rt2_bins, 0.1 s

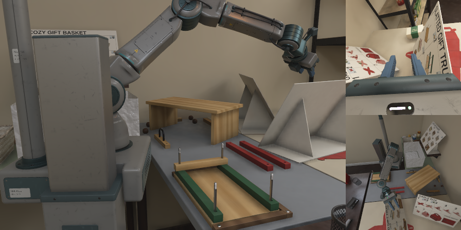R 315 -728 297, 62 -58 -53, -77 -57 -28, 35. Base. Camera -739 -210 350, 98 0 -20, 0 -100 -2

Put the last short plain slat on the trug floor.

0 140 143 121 129 134 136 174 128 128 128
